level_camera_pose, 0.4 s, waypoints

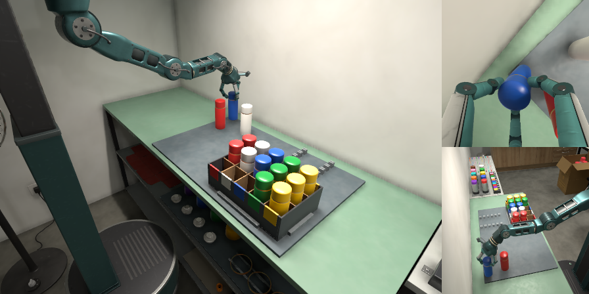R 68 469 1312, 16 96 22, -58 27 -77, 48, tips 0 -31 152, 28 16 152, -29 17 152. Base. Camera 632, 0 52 85, 100 0 0
R517617578516596522442527423048t500500500i500500500m500500500 B500500500

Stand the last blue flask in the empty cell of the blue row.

R542598552529592525431538438034t500514495i483490493m518490493
